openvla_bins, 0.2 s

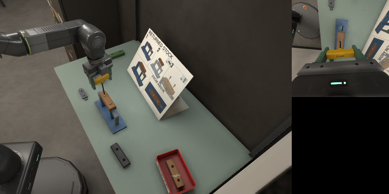R -195 -67 855, -3 63 78, 73 -52 45, 75. Base. Camera 865, 2 -63 -78

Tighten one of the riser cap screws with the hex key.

128 128 128 130 72 59 151 128 128 128
